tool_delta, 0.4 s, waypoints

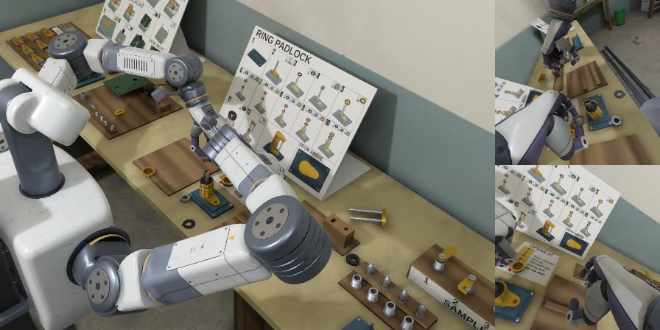R 34 844 925, -8 99 13, 84 0 54, 27, tips 16 17 107, 16 76 108, 7 43 74, -10 40 66, -22 40 60. L -88 866 1054, -10 99 -12, -78 -1 62, 9, tips 18 -30 106, 18 -63 108, 6 -44 65, -10 -42 58, -22 -41 53. Base. Camera 952, 1 64 77, 100 -1 0

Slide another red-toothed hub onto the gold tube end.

R500500500500500500501t500500500i500500500m500500500r500500500l501500500 L525467487491499559498t499499499i500503499m500500501r500500500l500500501 B500500500
